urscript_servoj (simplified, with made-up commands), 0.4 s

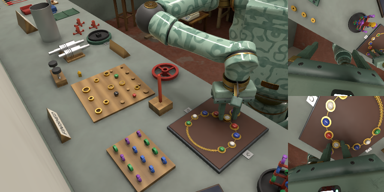R joints 100 26 -100 117 115 -98 87, 400 -69 894, 1 0 -100, 56 -83 0, 30. L joints 121 51 -90 108 153 -127 104, 457 242 1087, 0 0 -100, 0 -100 0, 110. Torso joints 274. Base. Camera 944 49 1450, -58 -47 -66, -57 82 -8
right: servoj([1.7509, 0.4581, -1.7405, 2.0491, 2.0064, -1.7054, 1.5222])
right: rq_move(185)
left: servoj([2.1073, 0.8956, -1.5626, 1.8862, 2.6652, -2.2156, 1.8100])
left: rq_move(0)
set_torso([0.274])
set_base([0.000, 0.000, 0.0000])

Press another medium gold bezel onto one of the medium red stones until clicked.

right: servoj([1.8508, 0.5952, -1.7206, 2.1562, 2.1186, -1.7408, 1.4947])
left: servoj([2.1074, 0.8948, -1.5628, 1.8865, 2.6650, -2.2153, 1.8109])
